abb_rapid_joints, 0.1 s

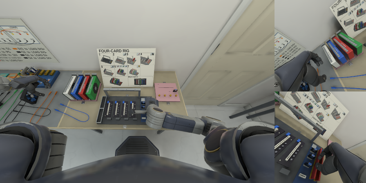R joints 47 36 -115 127 -7 -102 79, 335 -65 82, 5 0 -100, 100 -8 5, 4, tips 15 33 124, 16 60 126, 7 45 63, -10 43 56, -22 41 54. L joints 103 71 -72 92 81 -73 -17, 390 532 208, 0 0 -100, -100 0 0, 37, tips 15 -21 124, 24 -73 125, 7 -73 125, -10 -40 66, -22 -39 60. Torso joints 619. Base. Head 0 57. Camera 101 3 647, 54 0 -84, 0 -100 0
T_ROB_R: MoveAbsJ [46.8,36.0,-115.4,126.9,-7.1,-101.5,78.8], vmax, fine, tool0;
T_ROB_R: g_MoveTo 4.3;
T_ROB_R: Set_thumb [14.8,33.3,123.8];
T_ROB_R: Set_index [15.7,60.2,125.6];
T_ROB_R: Set_middle [6.6,44.9,62.9];
T_ROB_R: Set_ring [-9.9,43.4,55.8];
T_ROB_R: Set_little [-21.7,40.7,54.1];
T_ROB_L: MoveAbsJ [102.7,71.2,-71.6,92.1,81.0,-72.6,-16.6], vmax, fine, tool0;
T_ROB_L: g_MoveTo 36.7;
T_ROB_L: Set_thumb [14.7,-21.2,124.4];
T_ROB_L: Set_index [23.9,-72.8,125.3];
T_ROB_L: Set_middle [6.6,-73.0,125.2];
T_ROB_L: Set_ring [-9.9,-39.8,65.8];
T_ROB_L: Set_little [-21.6,-38.8,59.8];
Set_torso [619.3];
Set_base [0.0,0.0,0.0];
Set_head [-0.1,57.3];

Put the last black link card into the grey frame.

T_ROB_R: MoveAbsJ [56.3,42.6,-113.4,128.4,1.3,-94.5,73.5], vmax, fine, tool0;
T_ROB_R: g_MoveTo 5.5;
T_ROB_R: Set_thumb [14.8,31.8,124.3];
T_ROB_R: Set_index [15.3,61.9,125.6];
T_ROB_R: Set_middle [6.6,44.4,69.6];
T_ROB_R: Set_ring [-9.9,41.4,60.9];
T_ROB_R: Set_little [-21.8,40.8,55.6];
T_ROB_L: g_MoveTo 36.8;
T_ROB_L: Set_thumb [14.9,-21.1,124.4];
T_ROB_L: Set_index [23.9,-72.9,125.3];
T_ROB_L: Set_middle [6.5,-73.1,125.2];
T_ROB_L: Set_ring [-9.9,-39.8,65.7];
T_ROB_L: Set_little [-21.3,-38.7,59.8];
Set_base [0.0,0.1,0.0];
Set_head [-0.2,57.2];
